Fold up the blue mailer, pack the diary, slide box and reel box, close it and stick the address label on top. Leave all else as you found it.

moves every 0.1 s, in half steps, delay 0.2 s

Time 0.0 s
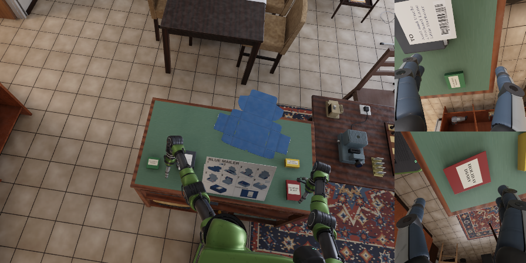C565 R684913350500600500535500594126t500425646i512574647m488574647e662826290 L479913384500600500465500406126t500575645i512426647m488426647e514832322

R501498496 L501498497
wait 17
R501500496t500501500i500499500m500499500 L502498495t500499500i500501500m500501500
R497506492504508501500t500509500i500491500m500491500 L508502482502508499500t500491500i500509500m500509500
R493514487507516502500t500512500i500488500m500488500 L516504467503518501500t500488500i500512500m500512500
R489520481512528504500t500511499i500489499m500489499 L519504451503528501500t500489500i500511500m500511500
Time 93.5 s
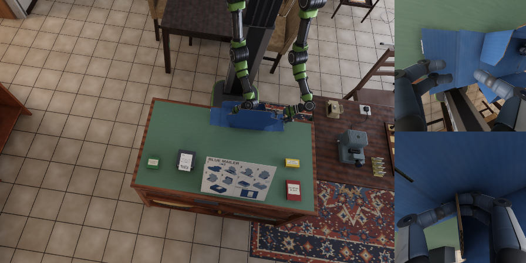C565 R591948481492595469587491451000t500488623i512502627m488501628e584848557 L668932482456589489410457510041t500531629i512470630m488475629e686855561

hold
L497500499501500502500
hold
hold
R498526505 L497488499
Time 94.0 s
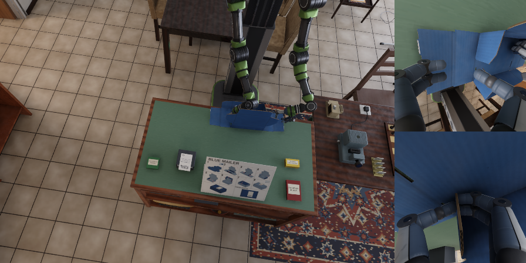C565 R591948481492595469587491451000t500488623i512502627m488501628e584848557 L668931482452587489412453510044t500531629i512470630m488471631e687854561

L497474499
L499468498
L503472497
L513488493501498496500
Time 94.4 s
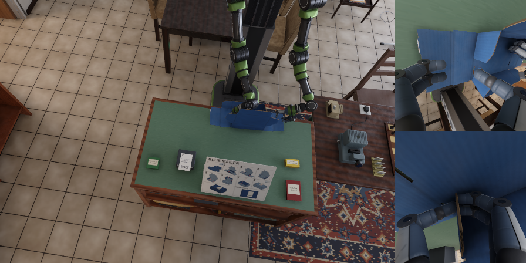C565 R591948480492595469587491451000t500488623i512502627m488501628e584848557 L668927483452587489412453510044t500531629i512470630m488471631e686855562

L519508489499498492500
L521538488498496484500
L521562488496494478500
L525572493498494471500
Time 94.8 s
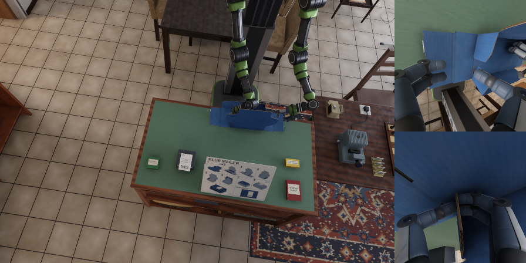C565 R591948480492595469587491451000t500488623i512502627m488501628e584848557 L670927482455588489411456510044t500531629i512470630m488471631e686855563

L529572498498496471500
L528564501499498475500
L524554502499498479500
L515544501
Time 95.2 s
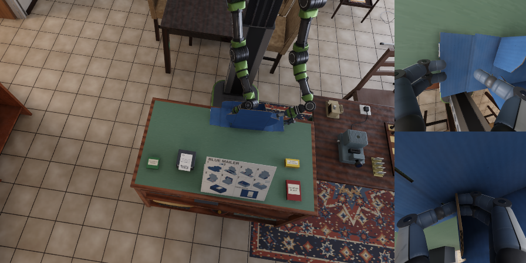C565 R591948480492595469587491451000t500488623i512502627m488501628e584848557 L675939481469594486405470508044t500531629i512470630m488471631e686855561

L509534501
L502522499501500497500
L499512498
L489504498
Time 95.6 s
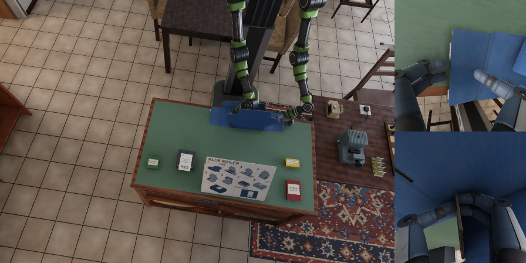C565 R591948480492595469587491451000t500488623i512502627m488501628e584848557 L678946481476596486403477507044t500531629i512470630m488471631e687854559

L477502500
L468502501
L468502501
L475502501
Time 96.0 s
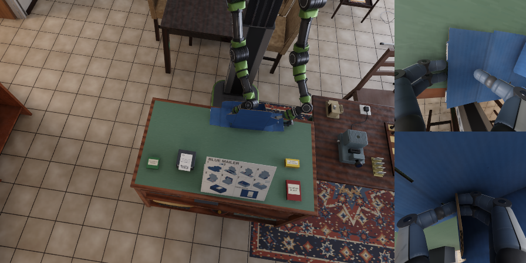C565 R591948480492595469587491451000t500488623i512502627m488501628e584848557 L676947481477596486403477507045t500531629i512469630m488469631e686854559

Li500503500
Li500506500m500507499
Li500508500m500509499
Li500509500m500511499
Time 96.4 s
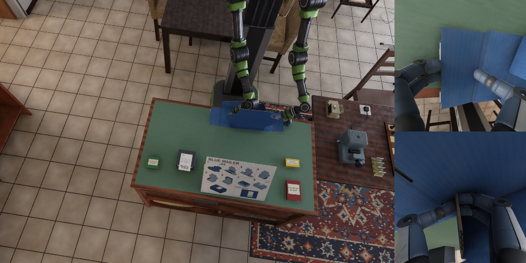C565 R591948480492595469587491451000t500488623i512502627m488501628e584848557 L674946481477596486403478507050t500531629i512464631m488463631e685854560

Li500510499m500512498
L487502500i500511499m500513498
L487496500i500512498m500514498
L485492501i500513498m500515498
L485488501i500513498m500515497
L484486502i500513499m500515497
L484486502i500510499m500509497
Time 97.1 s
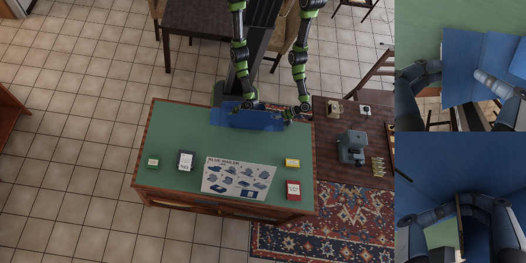C565 R591948480492595469587491451000t500488623i512502627m488501628e584848557 L674945481477596486403478507047t500531629i512467630m488466631e685855562

L493480498501502502500i500502500m500496501
L496478499501502504500i500499500m500492502
L495476498501502508500i500497500m500493502
L493478498501502510500i500497500m500496501
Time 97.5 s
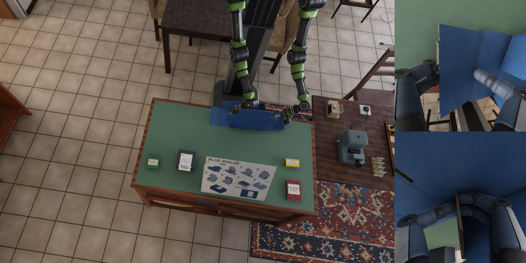C565 R591948480492595469587491451000t500488623i512502627m488501628e584848557 L672942482476596486403477508038t500531629i512477630m488476629e684856563

L493478498500502511500i500496500
L495480498500502513500i500497500
L495480498501502515500i500497500
L495482498501502515500
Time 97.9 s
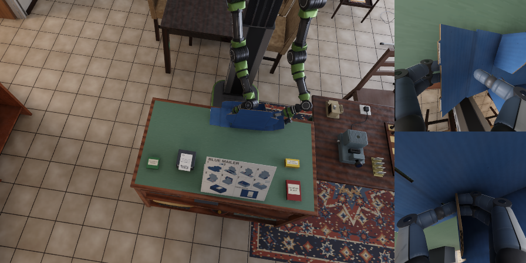C565 R591948480492595469587491451000t500488623i512502627m488501628e584848557 L671938482471595487404472508042t500531629i512473630m488471631e684856564

L493482498502502516500
L491482499502502516500
L491482499502502518500
L491482499502504518500
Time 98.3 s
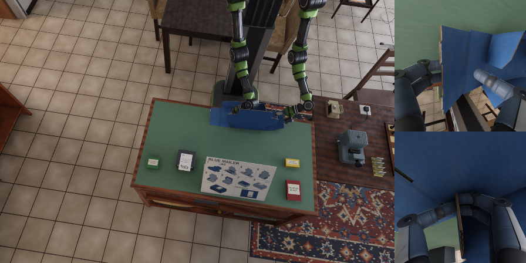C565 R591948480492595469587491451000t500488623i512502627m488501628e584848557 L670935482463592488407464509044t500531629i512469631m488471631e685855563

L493486498501502515500
L496492499501502508500
hold
Li500502500
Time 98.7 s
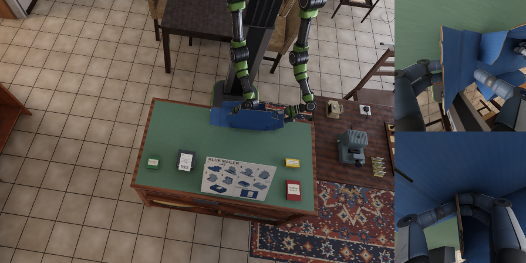C565 R591948480492595469587491451000t500488623i512502627m488501628e584848557 L668931482453587489412454510044t500531629i512469631m488470631e687854560

hold
hold
L520502495501500496500t500509509i500493509m500491509
L538508495500498494500t500517516i500486516m500487514
L549524493500498487500t500522514i500477515m500481513
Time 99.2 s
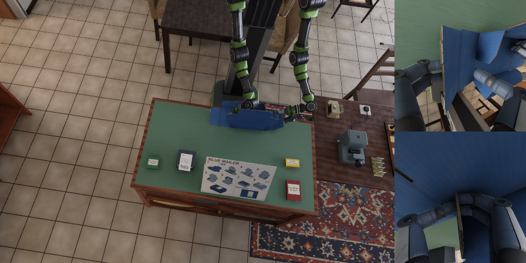C565 R591948480492595469587491451000t500488623i512502627m488501628e584848557 L668931482452587489412453511045t500531630i512469632m488470631e687854560

L543544495500498483500t500516507i500474508m500481507
L523554498t500511502i500486502
L500552506500498494500i500498498
L480530520502498506500
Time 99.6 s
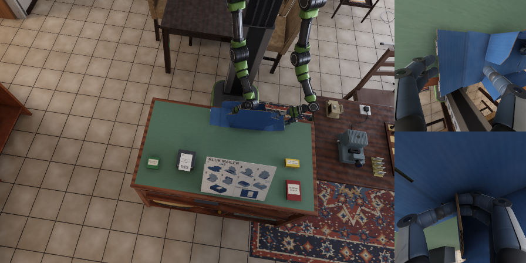C565 R591948480492595469587491451000t500488623i512502627m488501628e584848557 L675934482457590489410458510090t500553645i512444648m488449646e689853558

L464512536503498516500i500503499
L454504550506498528500
L450500552506498534500m500499501
L451498541506498534500
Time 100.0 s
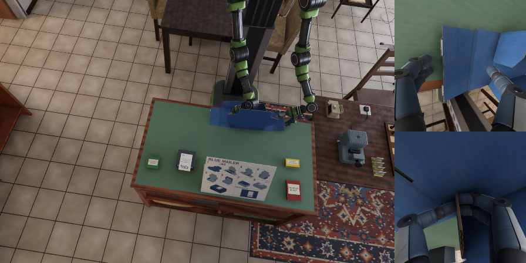C565 R591948480492595469587491451000t500488623i512502627m488501628e584847556 L674939484457589488410458509099t500558646i512442647m488443646e688854560

L452498532506500534500m500498502
L455498522505500532500
L456498520503500531500
L461496516501502521500m500497501
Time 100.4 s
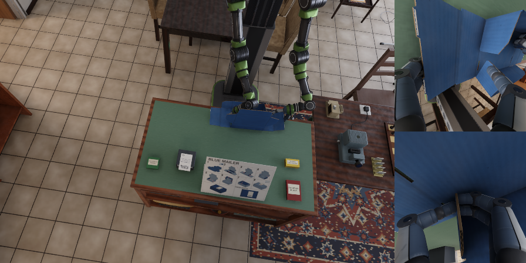C565 R591948480492595469587491451000t500488623i512502627m488501628e584847556 L667937490444583490417445508098t500558646i512443647m488444646e688855563

L464492513501502508500
L465490510499502498500
L467486508499502492500
L470484504498502488500m500502500
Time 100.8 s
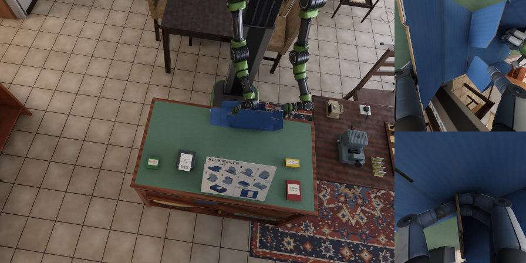C565 R591948480492595469587491451000t500488623i512502627m488501628e584848557 L661935493436576492423436508100t500558646i512443647m488441647e687855563

L472484506497502486500t500497500i500503500
L475484507493506486500t500494501i500505501m500504501
L476486511488512485500i500506501
L478486516483520487500t500503499i500502500m500502499
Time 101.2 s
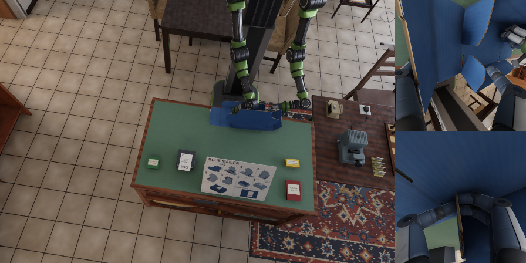C565 R591948480492595469587491451000t500488623i512502627m488501628e584848557 L657933494441580491419442510100t500558646i512441646m488440647e683857570

L480486520480524490500t500505499m500502499
L481486524478528491500m500502499
L483486523476528492500i500504501
L483490523476530492500i500505501
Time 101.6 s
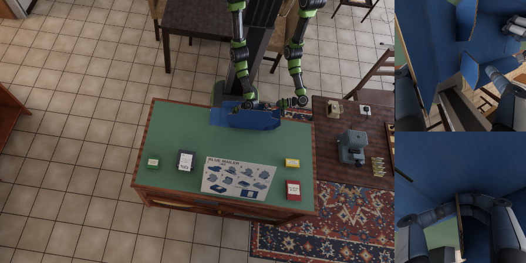C565 R591948480492595469587491451000t500488623i512502627m488501628e584848557 L654930497448585489416452525100t500558646i512440646m488442646e680859577

L482492521476530492500m500499500
L483494519478530493500i500506501
L485494518478530491500i500507501
L486494515478530491500
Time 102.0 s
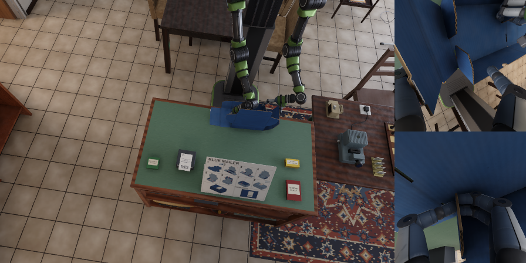C565 R591948480492595469587491451000t500488623i512502627m488501628e584848557 L651928501450585485420461546100t500559645i512440646m488443646e679860582

L486496515478530491500i500507501
L488498513478530493500
L487502511478528493500i500506501
L488504508476528492500
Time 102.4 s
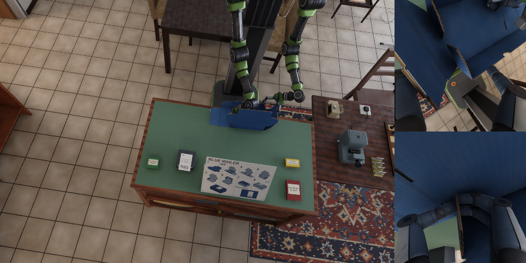C565 R591948480492595469587491451000t500488623i512502627m488501628e584848557 L650927504452586482427472562099t500559645i512442646m488443646e678860584

L488506508476530492500
L489506506476530492500i500505501
L489508506478528491500
L491508505480526492500
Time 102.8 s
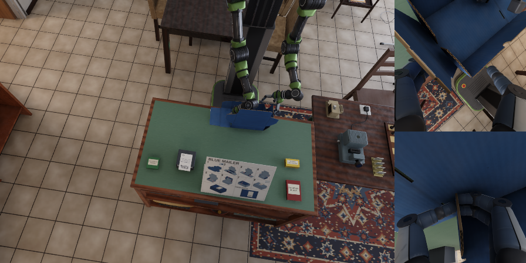C565 R591948480492595469587491451000t500488623i512502627m488501628e584848557 L648927506452585478439487578099t500559645i512443647m488443646e677860587

L494508506480526492500i500504501
L494506506481524494500
L494506508481524494500
L496506506482524492500
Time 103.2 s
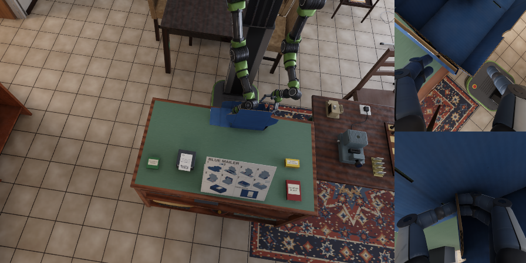C565 R591948480492595469587491451000t500488623i512502627m488501628e584848557 L647928507453584474450498587098t500559645i512444647m488443646e677860589

L498506505482524492500i500503500
L497506503485520493500
L497506503488516496500i500502500
L498504501492510496500i500501500
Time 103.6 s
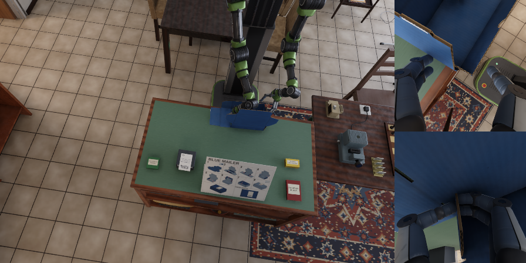C565 R591948480492595469587491451000t500488623i512502627m488501628e584848557 L646929508453583472463511592098t500559645i512444647m488443646e677860591

hold
hold
hold
L497502486497506499500t500492500i500509500m500510500
